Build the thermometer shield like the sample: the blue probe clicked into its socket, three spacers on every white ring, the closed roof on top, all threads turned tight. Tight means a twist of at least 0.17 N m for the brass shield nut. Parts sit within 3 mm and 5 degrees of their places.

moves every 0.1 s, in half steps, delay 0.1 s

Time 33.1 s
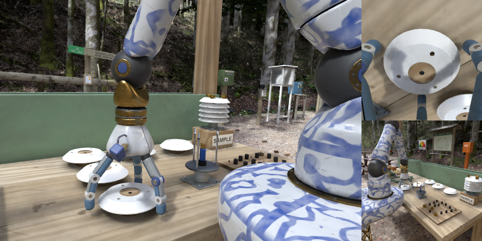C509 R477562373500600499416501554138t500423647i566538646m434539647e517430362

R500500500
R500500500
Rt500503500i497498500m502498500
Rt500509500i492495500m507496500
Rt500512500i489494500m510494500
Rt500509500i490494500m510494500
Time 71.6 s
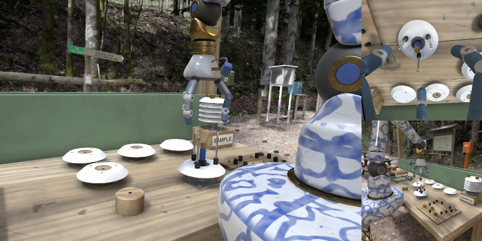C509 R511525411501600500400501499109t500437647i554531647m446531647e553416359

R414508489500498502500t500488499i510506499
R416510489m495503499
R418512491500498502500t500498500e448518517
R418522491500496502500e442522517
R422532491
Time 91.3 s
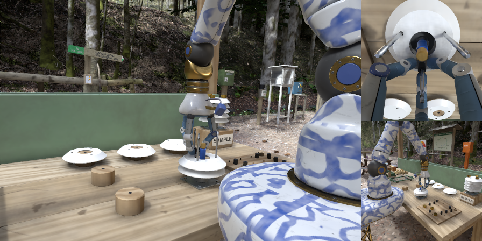C509 R511548419500600500400500490021t500482646i516509646m484509646e538424374

R500446500
R500420500
R504408502
R528426514
R554454527498496500500
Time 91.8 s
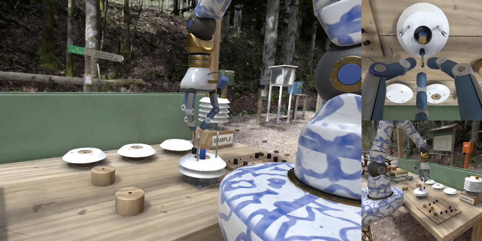C509 R512530420500600501400500490021t500481646i516509646m484509646e546419366

R574490537498494500500
R584520541500492498500
R588536543500492498500
R588542543500492500500
R586542541502492500500e496514542
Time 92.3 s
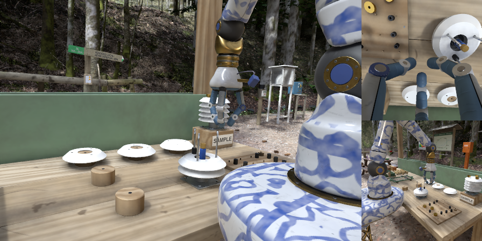C509 R533532430500600499401500484021t500481646i516509646m484509646e551418369

R586542539502494498500
R586544541502494498500
R584544541502492498500
R586544541500492498500
R584542539500492500500
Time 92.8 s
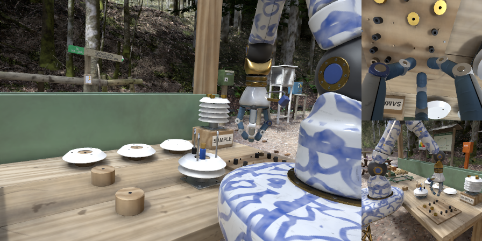C509 R557544441500600500403500477021t500481646i516509646m484509646e552423383

R584542541502492500500
R580540539502494500500
R564532529502494498500
R544522522502496498500
R522512510
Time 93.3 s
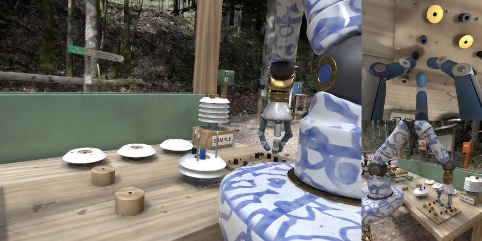C509 R577555451500600500404500471021t500481646i516509646m484509646e561432398

hold
R500500500
hold
hold
hold
R500512498
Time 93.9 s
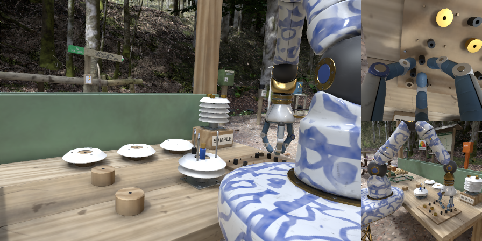C509 R579556452500600500404500471021t500481646i516509646m484509646e562433400

R502524498
R502528500
R500522500
R500512498
hold
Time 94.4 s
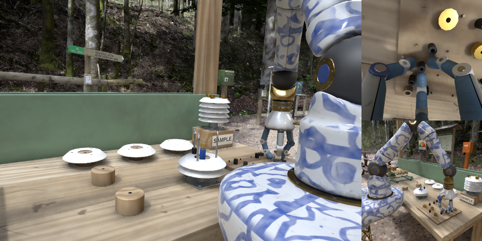C509 R579561452500600500404500471021t500481646i516509646m484509646e563436403

R500500500
hold
Rt500502500i499499500m502499500
Rt500505500i497498500m504498500
hold
Rt500505500i496498500m504498500
Rt500505500i496498500m504498500
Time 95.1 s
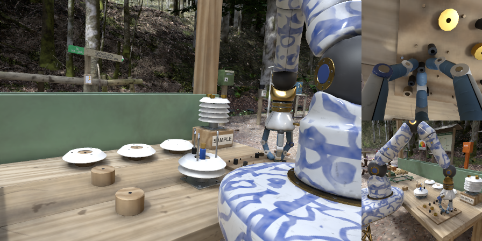C509 R579561452500600500404500471014t500486646i514508646m487507647e563436403

Rt500505500m504498500
Rt500501500i499500500m501499500
Rt500504497i493496496m507496496
Rt500509494i487492492m513492491
Rt500512493i484491490m516491489
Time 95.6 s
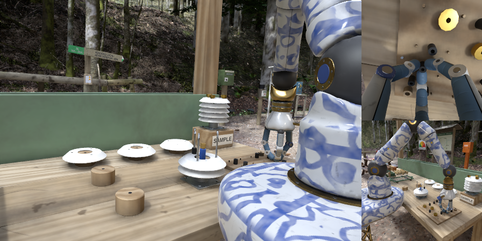C509 R579561452500600500404500471009t500489646i511507646m490506647e563436403

R500496500
R500472500m514493491
R494446496e486474468
R470438476500502500500
R442440459498506500500
